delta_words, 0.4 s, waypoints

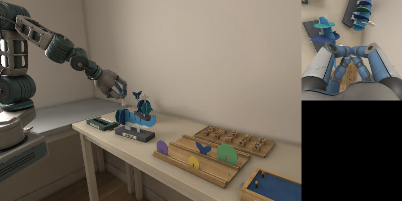R -148 180 898, 49 67 55, 84 -53 -11, 2, tips 0 -10 156, 10 0 156, 0 11 156, -11 0 156. Base. Camera 383, -1 24 97, 100 6 0

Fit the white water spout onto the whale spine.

R left 19 down 17 away 25 ccw 4 close 2t500524484i463500470m500464471r536500471 B500500500
